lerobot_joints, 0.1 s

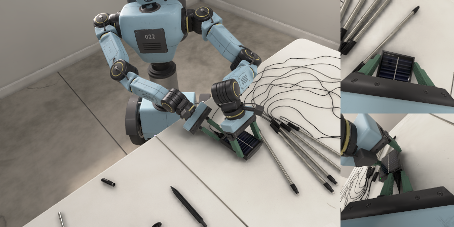R joints 72 -22 -66 40 -114 28 18, 575 312 22, 44 81 -38, 69 -58 -43, 21. L joints 74 37 -51 70 -142 100 65, 622 408 30, 33 38 -86, 76 -64 1, 87. Torso joints 7. Camera 1159 295 767, -67 -17 -73, -12 99 -12
{"right_j1.pos": 72.4, "right_j2.pos": -22.1, "right_j3.pos": -66.2, "right_j4.pos": 39.7, "right_j5.pos": -114.5, "right_j6.pos": 28.5, "right_j7.pos": 17.6, "right_grip.pos": 19, "left_j1.pos": 74.4, "left_j2.pos": 37.3, "left_j3.pos": -51.4, "left_j4.pos": 69.6, "left_j5.pos": -142.4, "left_j6.pos": 100.3, "left_j7.pos": 65.2, "left_grip.pos": 79, "t1.pos": 7.5}

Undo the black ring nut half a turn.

{"right_j1.pos": 72.3, "right_j2.pos": -22.1, "right_j3.pos": -66.4, "right_j4.pos": 39.9, "right_j5.pos": -114.9, "right_j6.pos": 28.4, "right_j7.pos": 18.0, "right_grip.pos": 12, "left_j1.pos": 74.4, "left_j2.pos": 37.4, "left_j3.pos": -51.4, "left_j4.pos": 69.5, "left_j5.pos": -142.3, "left_j6.pos": 100.3, "left_j7.pos": 65.2, "left_grip.pos": 68, "t1.pos": 7.5}
